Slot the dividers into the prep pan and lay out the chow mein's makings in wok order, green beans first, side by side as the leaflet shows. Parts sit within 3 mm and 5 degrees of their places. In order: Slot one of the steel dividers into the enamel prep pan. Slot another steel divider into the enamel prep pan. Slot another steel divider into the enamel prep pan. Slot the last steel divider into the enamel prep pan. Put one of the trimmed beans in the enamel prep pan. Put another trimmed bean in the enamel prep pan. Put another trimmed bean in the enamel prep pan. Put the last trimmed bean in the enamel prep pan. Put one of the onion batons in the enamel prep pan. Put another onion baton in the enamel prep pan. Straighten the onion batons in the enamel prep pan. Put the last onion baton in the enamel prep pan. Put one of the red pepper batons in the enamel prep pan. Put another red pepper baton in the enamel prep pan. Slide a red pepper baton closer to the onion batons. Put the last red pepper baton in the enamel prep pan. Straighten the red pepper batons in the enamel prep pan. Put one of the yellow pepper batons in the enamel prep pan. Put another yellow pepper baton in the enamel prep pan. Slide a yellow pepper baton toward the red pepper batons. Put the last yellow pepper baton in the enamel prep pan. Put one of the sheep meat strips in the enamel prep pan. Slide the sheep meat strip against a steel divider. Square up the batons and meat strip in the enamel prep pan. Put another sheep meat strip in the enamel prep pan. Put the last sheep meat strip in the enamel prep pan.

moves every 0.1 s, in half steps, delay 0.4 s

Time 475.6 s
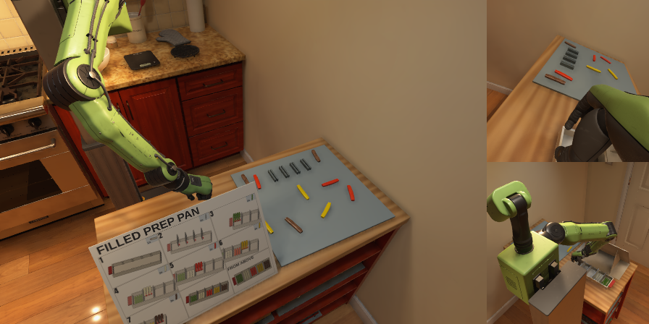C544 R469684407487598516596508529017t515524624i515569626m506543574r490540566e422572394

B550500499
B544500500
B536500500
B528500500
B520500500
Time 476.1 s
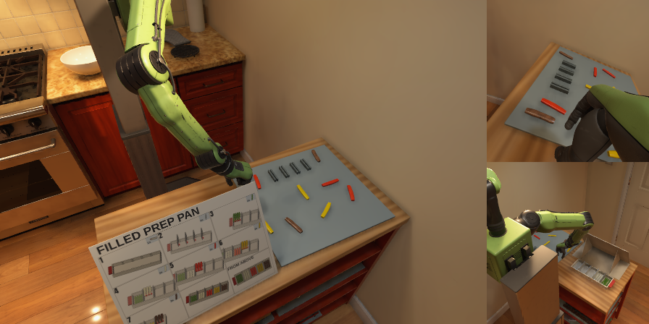C544 R499684422487598516596508528017t515524624i515569626m506543574r490540566e451572408

B511500500
hold
hold
R498508500496500496500 B500500500
R500520502493502493500
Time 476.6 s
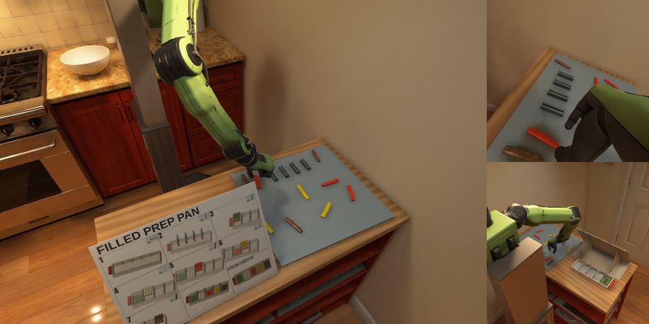C544 R514684429487598516596508528017t515524624i515569626m506543574r490540566e463572414

R501534508489504489500
R499548512485504486500
R497552512483504488500
R497548510483504490500
R499538508487502494500
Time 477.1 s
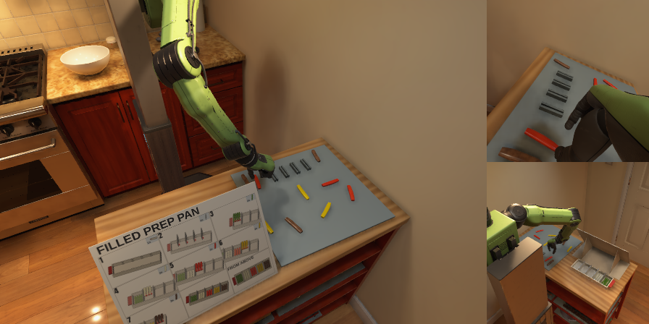C544 R514687429491599513596505527017t515524624i515569626m506543574r490540566e459577416

R501528506490500497500
R502514504
hold
hold
R500502500
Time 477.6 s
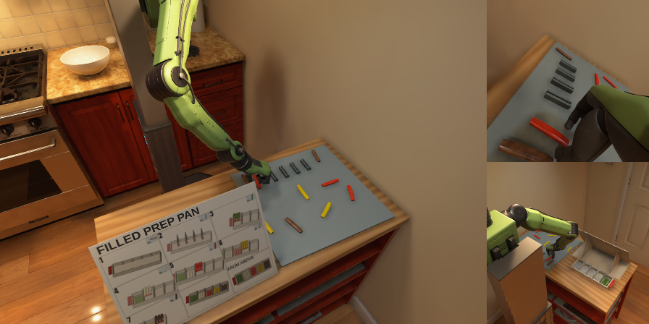C544 R514699431500600499597500524017t515524624i515569626m506543574r490540566e451591424

R502502502498500500500
R502502502
hold
hold
Rt500503500i500497500
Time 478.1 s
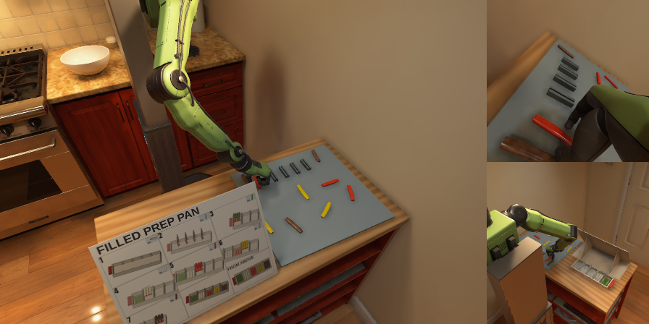C544 R514701431501600498597500524016t515524624i515569626m506543574r490540566e451592425

Rt500504500i500496500
hold
Rt500504500i501495500
Rt500504500i501495500
Rt500504500i501495500
Rt500504500i501494500
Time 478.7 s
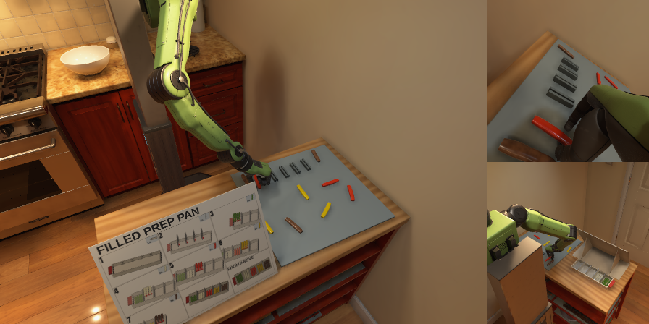C544 R514701432501600497597500524012t515527624i515566625m506543574r490540566e451592425

Rt500504500i501493500
Rt500504500i501493499
Rt500504500i501491499
Rt499504500i501491499
Rt499504500
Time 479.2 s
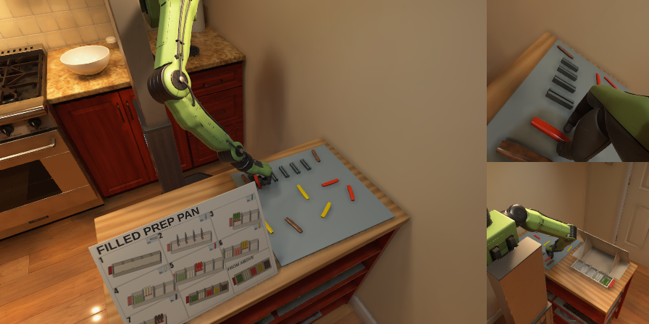C544 R515701432502600498597499524005t515533624i515562626m506543574r490540566e452592425

Rt500503499i501494498
R490504497t501507497i502490496m500500497r500500497
R490502497
R491490495502500504500t501509498i502489497m500500497r500500497
R495474493506500505500m500500497r500500497
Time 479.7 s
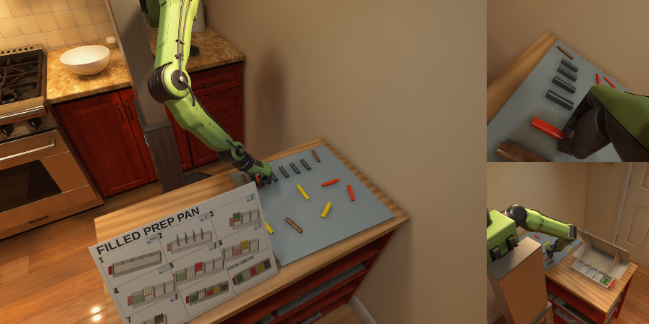C544 R515700432502600498597499524000t515536625i516558627m506543574r490540566e452592425

R500456496509498507500t501509498m500500497
R504444498513494510500m500500497r500500497
R516438500511490511500
R530440501507486511500m500500497r500501497
R544460503494484501500
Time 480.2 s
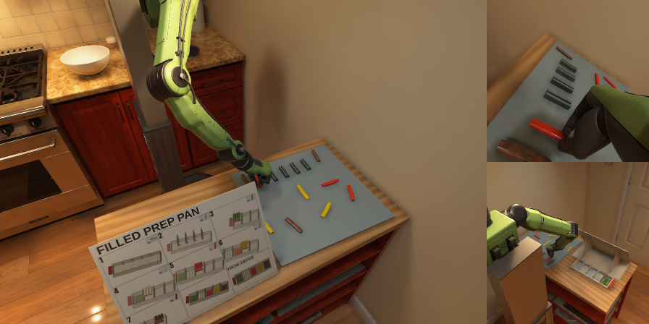C544 R514696431498600501597502525000t515536625i516557626m506543569r490540561e454586421

R554480504481482492500
R560488503475482485500m500501499r500501499
R560490501474484483500
R564490499472488483500
R568492500470492483500
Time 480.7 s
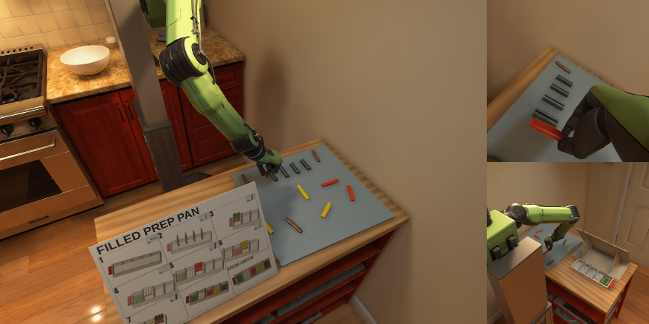C544 R524683431494600499593506537000t515536625i516557626m507543565r490541558e467572415

R568492502472496483500
R564492501474498485500
R556492500477500487500
R548494501481502490500
R536496502487502492500
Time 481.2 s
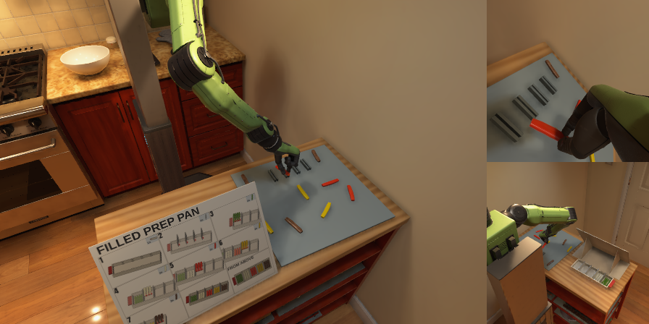C544 R542680430511596473589502545000t515536625i516557626m507544565r490542557e470578417

R526496501492502495500
R514498502496502498500
hold
hold
hold
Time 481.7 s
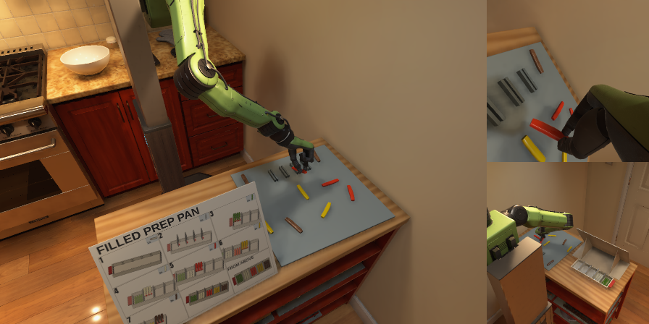C544 R554678429518589459590502544000t515536625i516557626m507544565r490542557e471586421

R500500500 B498500500
Rt502509497 B492500500
B484500500
B475500500
B467500500
B459500500
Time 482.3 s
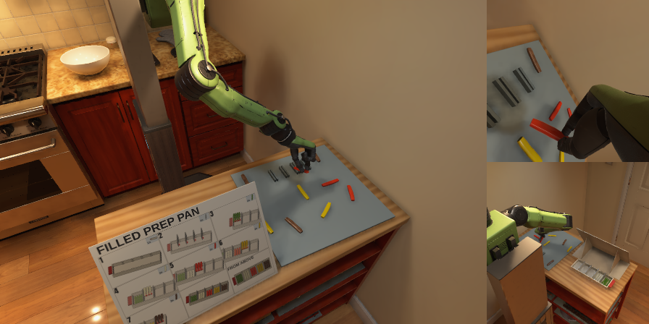C544 R554679429519589458590502544000t515536625i516557626m507544565r490542557e469587421

B453500499
B447500499
B442500500
B437500500
B434500500
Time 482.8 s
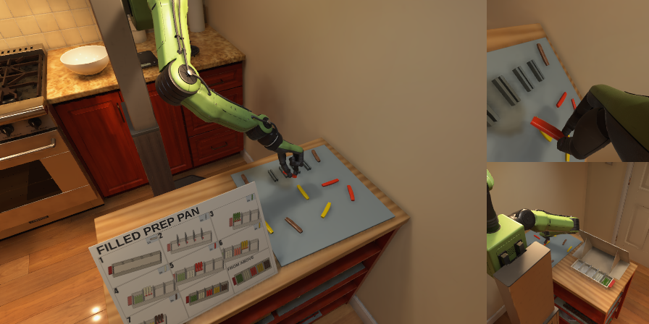C544 R538678422519589458590502544000t516536625i516557626m507544565r490542557e452587413

B432500499
B431500499
B430500500
B432500500
B434500500
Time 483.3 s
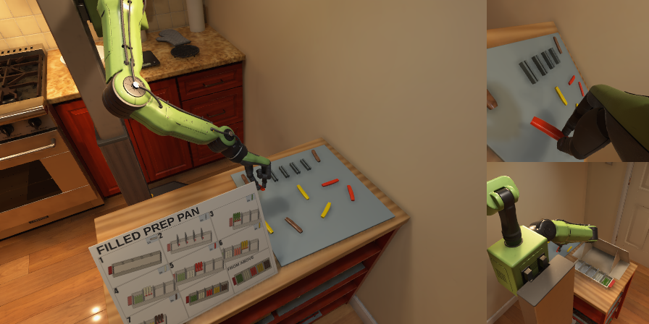C544 R508678407519589458590502544000t516536625i516557626m507544565r490542557e420587398

B437500499
B441500499
B446500500
B453500500
B459500500
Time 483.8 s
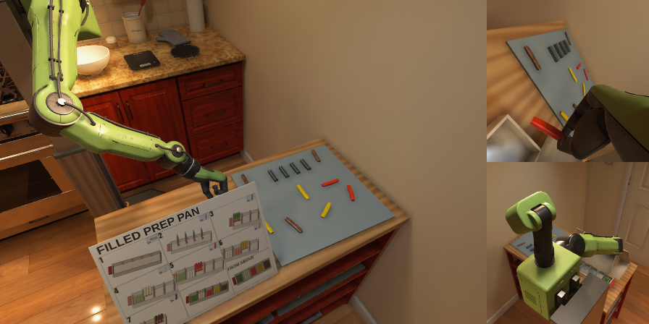C544 R473678391519589458590502543000t516536625i516557626m507544565r490542557e387587382

B467500500
B475500500
B483500500
B491500500
hold
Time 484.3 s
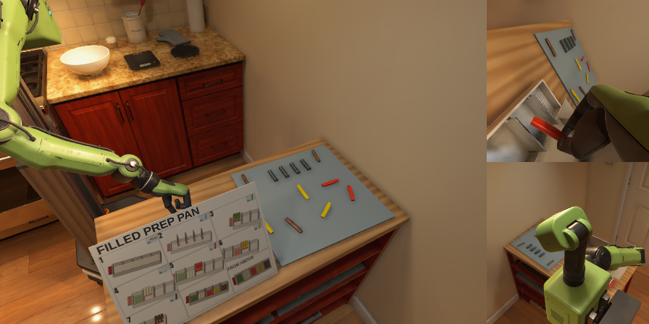C544 R449678379519589458590502543000t516536625i516557626m507544565r490542557e364587371

hold
hold
hold
hold
R498510500502500498500
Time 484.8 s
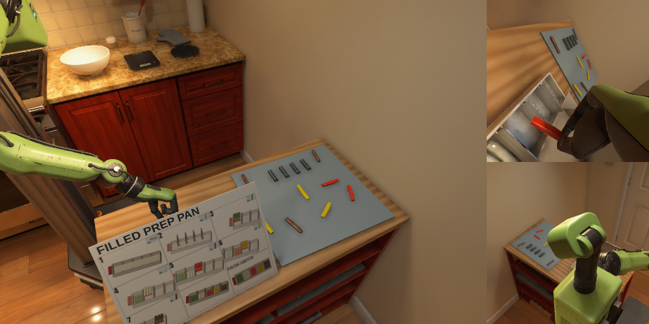C544 R444678376519589458590502543000t516536625i516557626m507544565r490542557e360587369

R500524502
R502538504502500496500
R501548506502498496500
R499552506
R499548506500500498500
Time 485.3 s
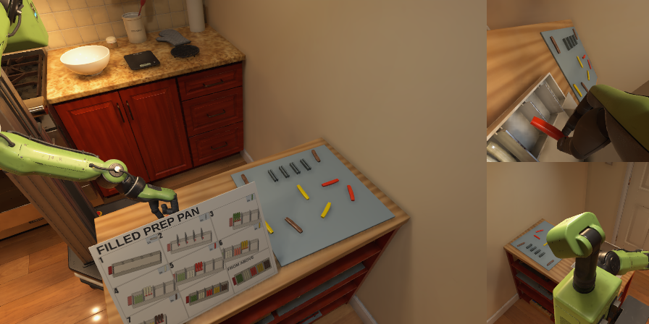C544 R443680376519589459590501543000t516536625i516557626m507544565r490542557e359590371

R500536504
R500522502
R500510502
R500504500
R500500500500500500500
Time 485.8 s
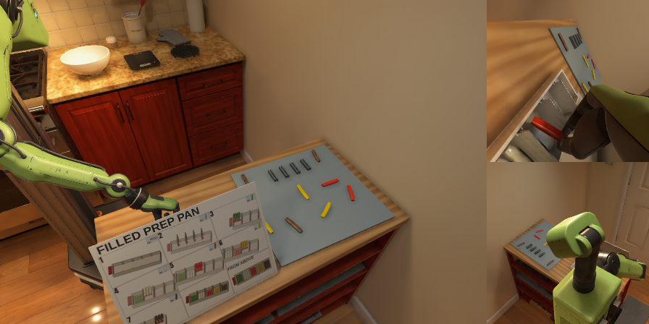C544 R444693378522589460590498544000t516536625i516557626m507544565r490542557e357602380

hold
Rt501506498i501493498
Rt500502499i500498499
Rt500499500i500501500
Rt500498500i500502500
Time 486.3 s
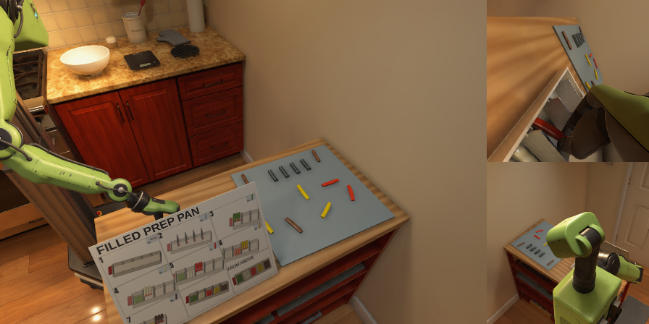C544 R444695378522589460590498544000t516536625i516557626m507544565r490542557e357603382

Rt500497500i500503500
Rt500496500i500504500
hold
hold
Rt500497500
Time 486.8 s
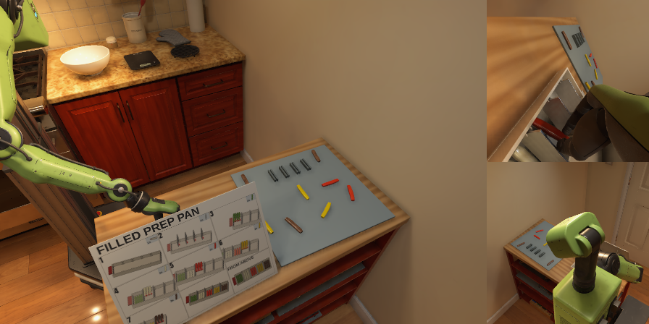C544 R444695378522589460590498544003t516534625i516559626m507544565r490542557e357603382

hold
Rt501497500
hold
Rt501497501
Rt501497501
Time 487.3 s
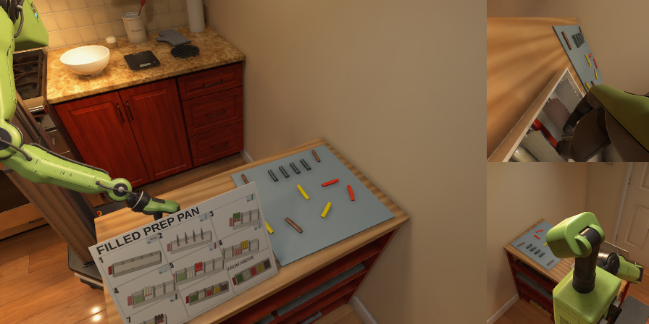C544 R444695378522589460590498544006t516532624i516562627m507544565r490542557e357603381

R500494500t500487501i499509499m500499503r500499504
R500482498t500481500i499512499m500498504r500499505
R500464496t499480499i499510499m500498505r500498506
R500446496502502502500t499482499i499507499m500498504r500499505
R502444496502510504500t499486500m500501505
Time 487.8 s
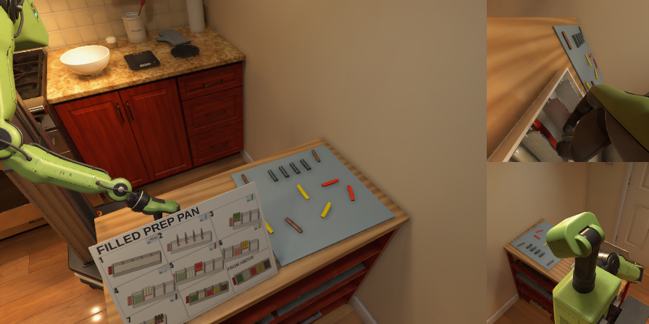C544 R444694378522589460590498544009t516530624i516564626m507544565r490542558e357603381

R506456499500522504500t500502501i500501500r500500502
R506472497500530504500t500509501i500499501r500500501
R508482497500534502500t500510501m500501501
R506488497500536500500t500507500i500499500
R504490496500536500500
